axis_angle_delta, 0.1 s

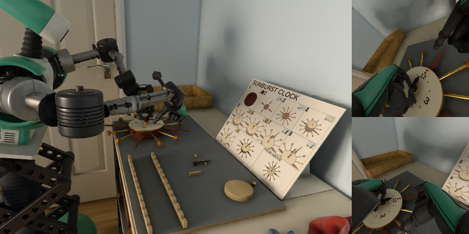R 543 -94 113, -32 53 -79, 86 51 0, 72, tips 15 -12 123, 15 106 124, 7 43 74, -9 40 66, -21 40 60. L 483 9 72, 0 1 -100, -75 -66 -1, 2, tips 17 -34 107, 19 -57 109, 7 -45 63, -10 -43 56, -22 -42 51. Base. Camera 291 -984 457, 30 89 -34, 95 -30 3

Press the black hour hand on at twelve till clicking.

right position: 0.0 0.0 0.0; gripper: 7.1; thumb: 0.0 0.0 0.0; index: 0.0 -0.1 0.0; middle: 0.0 0.0 0.0; ring: 0.0 0.0 0.0; little: 0.0 0.0 0.0
left position: 0.0 0.0 -0.2; rotation: 0.53 0.84 0.09 0.1; gripper: 0.0; thumb: 0.3 -2.1 -1.3; index: 0.3 2.0 -1.5; middle: 0.0 0.0 0.0; ring: 0.0 0.0 0.1; little: 0.0 0.0 0.0
base: 0.0 0.0 0.0
